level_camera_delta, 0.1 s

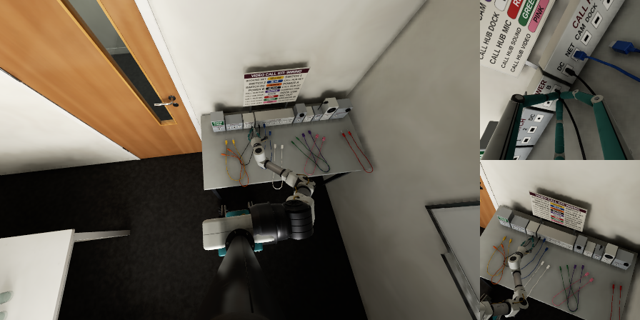R 99 1155 706, -10 41 91, 5 91 -40, 5, tips 0 -9 198, 7 3 199, -10 4 199. Base. Camera 1203, 0 93 36, 100 0 0

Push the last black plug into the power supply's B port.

R499500505500500500495t500500501i497499499m503499499 B500500500
